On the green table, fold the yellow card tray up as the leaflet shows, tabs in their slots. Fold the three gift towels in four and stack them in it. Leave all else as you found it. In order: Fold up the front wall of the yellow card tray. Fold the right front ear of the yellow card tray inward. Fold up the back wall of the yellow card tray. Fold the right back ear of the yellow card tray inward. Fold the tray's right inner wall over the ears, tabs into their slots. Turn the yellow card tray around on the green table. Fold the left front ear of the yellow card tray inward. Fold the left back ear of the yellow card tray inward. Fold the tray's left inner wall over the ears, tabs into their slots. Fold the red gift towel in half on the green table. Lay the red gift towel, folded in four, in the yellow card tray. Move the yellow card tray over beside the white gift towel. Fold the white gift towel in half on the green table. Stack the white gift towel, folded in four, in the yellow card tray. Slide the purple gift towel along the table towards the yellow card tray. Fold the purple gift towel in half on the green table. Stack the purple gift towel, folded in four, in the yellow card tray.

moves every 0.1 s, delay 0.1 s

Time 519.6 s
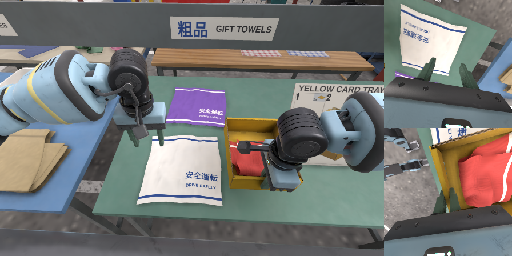C549 R548614297500600499505501600009e620538276 L469596319500600499400500496058e397554294

hold
hold
hold
hold
hold
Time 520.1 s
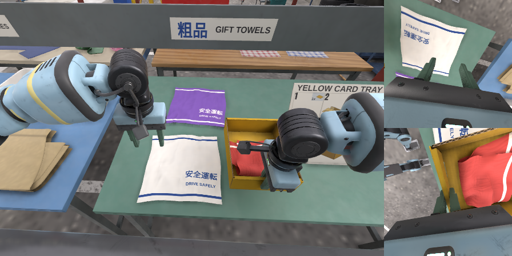C549 R548613298500600500505500600009e620538277 L469596319500600499400500496058e397554295

hold
hold
R503508497
R507516493
R507520492
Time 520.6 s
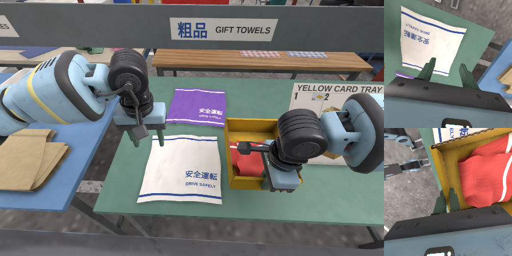C549 R549615297500600500504500600009e620539277 L469596319500600499400500496058e397554295

R506521493
R505522494500499500500
R504521496
R503522498
R502522499
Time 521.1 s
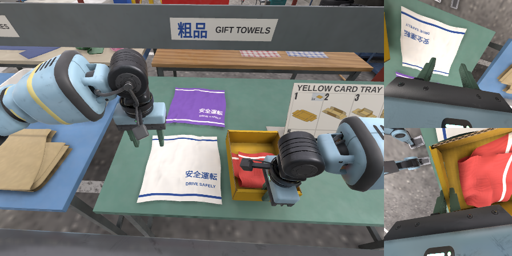C549 R552626294500600499504501600009e622546275 L469596319500600499400500496058e397554296

R501522499e497509502
R500520499
R500513500501500501500
R500504500
hold
